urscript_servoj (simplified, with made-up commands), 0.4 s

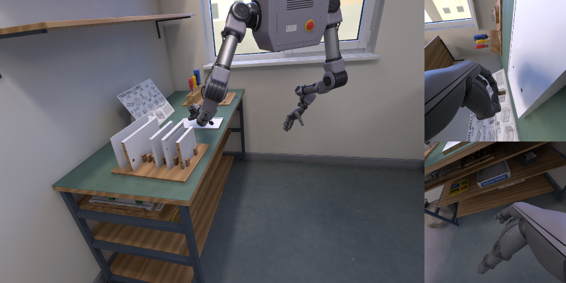R joints -21 5 90 45 -82 -26, 146 -159 737, -69 36 -63, 69 60 -41, 96, tips 15 -12 123, 26 105 124, 5 106 125, -16 106 122, -40 102 103. L joints -35 31 85 -108 -30 89, 327 482 871, 44 75 -48, -90 38 -23, 0, tips 15 -37 108, 21 -53 109, 5 -45 63, -12 -43 56, -28 -40 51. Torso joints 577. Base. Camera -1060 649 1417, 86 -19 -47, -27 -96 -11
right: servoj([-0.3620, 0.0834, 1.5781, 0.7913, -1.4344, -0.4615])
right: rq_move(0)
right: set_thumb([0.015, -0.012, 0.123])
right: set_index([0.026, 0.105, 0.124])
right: set_middle([0.005, 0.106, 0.125])
right: set_ring([-0.016, 0.106, 0.122])
right: set_little([-0.040, 0.102, 0.103])
left: servoj([-0.6035, 0.5402, 1.4754, -1.8771, -0.5197, 1.5482])
left: rq_move(255)
left: set_thumb([0.015, -0.037, 0.108])
left: set_index([0.021, -0.053, 0.109])
left: set_middle([0.005, -0.045, 0.063])
left: set_ring([-0.012, -0.043, 0.056])
left: set_little([-0.028, -0.040, 0.051])
set_torso([0.577])
set_base([0.000, 0.000, 0.0000])

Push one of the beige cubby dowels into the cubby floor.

left: servoj([-0.5703, 0.5197, 1.4206, -1.9513, -0.5153, 1.6080])
left: set_thumb([0.017, -0.044, 0.105])
left: set_index([0.020, -0.046, 0.105])
left: set_ring([-0.012, -0.042, 0.056])
left: set_little([-0.027, -0.039, 0.052])
